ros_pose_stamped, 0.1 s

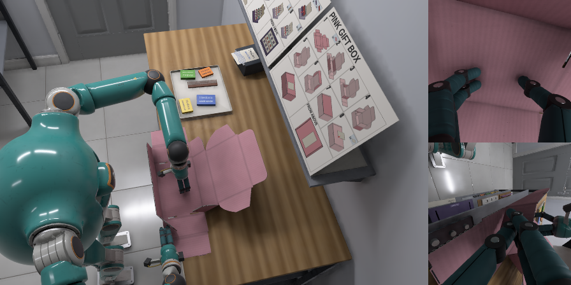R 322 -166 855, -2 82 -58, 0 58 82, 0, tips 0 24 142, 12 19 157, -12 23 158. L 410 47 839, 2 0 -100, -16 99 -1, 59, tips 0 38 145, 12 -37 146, -12 -38 147. Base. Camera 335 -531 2120, 16 49 -86, 98 -21 7
right_pose: {position: {x: 0.3224, y: -0.1662, z: 0.8549}, orientation: {x: 0.002, y: -0.888, z: -0.460, w: 0.009}}
right_gripper: {position: 0.0000}
right_thumb: {thumb_x: 0.0000, thumb_y: 0.0243, thumb_z: 0.1417}
right_index: {index_x: 0.0115, index_y: 0.0193, index_z: 0.1569}
right_middle: {middle_x: -0.0115, middle_y: 0.0227, middle_z: 0.1576}
left_pose: {position: {x: 0.4104, y: 0.0472, z: 0.8392}, orientation: {x: -0.079, y: 0.997, z: -0.003, w: 0.010}}
left_gripper: {position: 0.0588}
left_thumb: {thumb_x: 0.0000, thumb_y: 0.0384, thumb_z: 0.1454}
left_index: {index_x: 0.0115, index_y: -0.0374, index_z: 0.1462}
left_middle: {middle_x: -0.0115, middle_y: -0.0377, middle_z: 0.1465}
base: {forward: 0.0000, left: 0.0000, turn_left: 0.000}

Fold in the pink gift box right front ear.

right_pose: {position: {x: 0.3464, y: -0.1457, z: 0.8624}, orientation: {x: 0.003, y: -0.902, z: -0.432, w: 0.006}}
right_thumb: {thumb_x: 0.0000, thumb_y: 0.0371, thumb_z: 0.1325}
right_index: {index_x: 0.0115, index_y: 0.0103, index_z: 0.1553}
right_middle: {middle_x: -0.0115, middle_y: 0.0137, middle_z: 0.1565}
left_pose: {position: {x: 0.4094, y: 0.0484, z: 0.8291}, orientation: {x: -0.078, y: 0.997, z: 0.001, w: 0.009}}
left_gripper: {position: 0.0676}
left_thumb: {thumb_x: 0.0000, thumb_y: 0.0414, thumb_z: 0.1456}
left_index: {index_x: 0.0115, index_y: -0.0482, index_z: 0.1475}
left_middle: {middle_x: -0.0115, middle_y: -0.0375, middle_z: 0.1463}
base: {forward: -0.0001, left: 0.0002, turn_left: 0.000}
